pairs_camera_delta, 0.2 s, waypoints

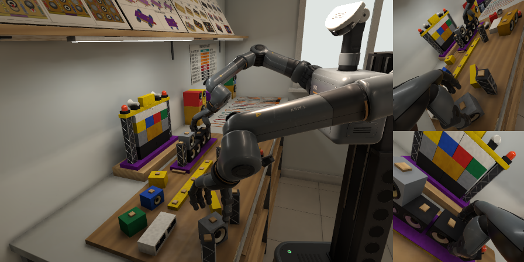R 21 13 1178, 5 94 34, -92 -9 39, 45, tips 16 14 123, 26 75 125, 6 76 125, -15 76 121. L 48 200 618, 5 94 33, 58 24 -78, 62, tips 17 -7 124, 27 -86 125, 6 -86 125, -16 -86 121. Base. Camera 508, -5 -94 -34

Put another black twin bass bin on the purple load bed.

R: position x=-2 y=+3 z=-4 rotation rx=+0.2 ry=-0.5 rz=-0.4 grip=-14 thumb thumb_x=+1 thumb_y=+20 thumb_z=-4 index index_x=-1 index_y=-11 index_z=-2 middle middle_x=+0 middle_y=-6 middle_z=-1 ring ring_x=+0 ring_y=-3 ring_z=-1 | L: position x=+0 y=+0 z=+0 grip=+1 thumb thumb_x=+0 thumb_y=+0 thumb_z=+0 index index_x=+0 index_y=+0 index_z=+0 middle middle_x=+0 middle_y=+0 middle_z=+0 ring ring_x=+0 ring_y=+0 ring_z=+0 | base forward=+0 left=+0 turn_left=+0.0
